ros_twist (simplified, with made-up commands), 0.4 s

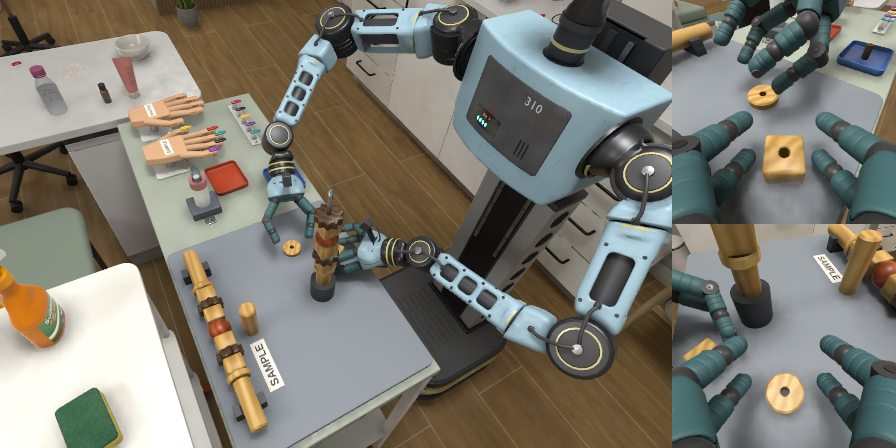R 500 -137 79, 21 79 -57, 97 -26 0, 58, tips 19 -37 131, 19 37 131, -19 37 131, -19 -37 131. L 419 -84 51, 53 -72 -45, -81 -59 0, 50, tips 19 33 131, 19 -33 131, -19 -33 131, -19 33 131. Base. Camera 732 381 825, -35 -52 -78, -87 48 7

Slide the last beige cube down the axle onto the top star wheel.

right_twist: {linear: {x: 0.000, y: 0.000, z: 0.000}, angular: {x: 0.00, y: 0.00, z: 0.00}}
right_gripper: {position: 0.058}
right_thumb: {thumb_x: 0.000, thumb_y: 0.000, thumb_z: 0.000}
right_index: {index_x: 0.000, index_y: 0.000, index_z: 0.000}
right_middle: {middle_x: 0.000, middle_y: 0.000, middle_z: 0.000}
right_ring: {ring_x: 0.000, ring_y: 0.000, ring_z: 0.000}
left_twist: {linear: {x: 0.000, y: 0.000, z: 0.000}, angular: {x: 0.00, y: 0.00, z: 0.00}}
left_gripper: {position: 0.036}
left_thumb: {thumb_x: 0.000, thumb_y: -0.024, thumb_z: -0.003}
left_index: {index_x: 0.000, index_y: 0.034, index_z: -0.006}
left_middle: {middle_x: 0.000, middle_y: 0.035, middle_z: -0.009}
left_ring: {ring_x: 0.000, ring_y: -0.031, ring_z: -0.006}
cmd_vel: {linear: {x: 0.000, y: 0.000}, angular: {z: 0.000}}
